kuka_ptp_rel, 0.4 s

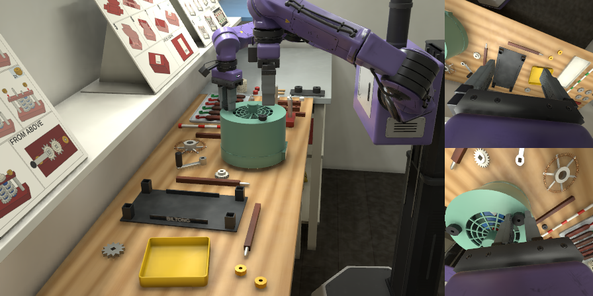R joints 114 10 72 66 83 106 -32, 564 -20 183, 0 0 -100, 77 -64 0, 26. L joints 155 61 52 90 60 146 146, 443 384 353, 0 0 -100, 0 100 0, 94. Torso joints 727. Base. Camera 470 1472 704, 7 -91 -41, -100 -6 -3

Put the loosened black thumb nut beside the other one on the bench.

R: PTP_REL {A1 0.76, A2 0.21, A3 -0.96, A4 0.59, A5 1.30, A6 -0.82, A7 -48.35}
R: GRIP(0.0)
L: PTP_REL {A1 0.14, A2 0.03, A3 0.00, A4 0.15, A5 -0.03, A6 0.10, A7 0.05}
